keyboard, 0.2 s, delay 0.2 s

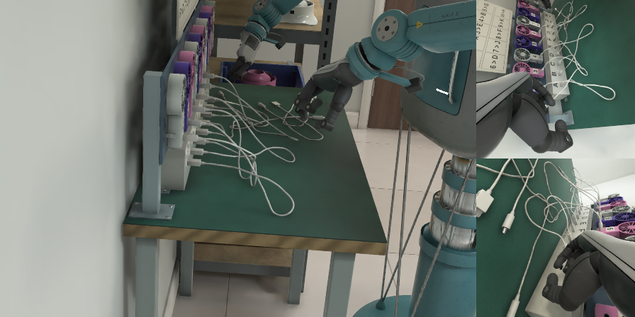R 10 540 1834, -52 85 3, -6 0 -100, 4, tips 18 33 107, 18 61 108, 6 43 74. L 146 404 1123, -43 87 -24, 48 -1 -88, 18, tips 17 -24 106, 17 -70 108, 7 -44 75. Base. Camera 605, 2 39 92, 100 -6 0

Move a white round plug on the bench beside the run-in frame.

R> a11 f14 w22 e8 l1 z13 thumb 0 1 -1 L> x1
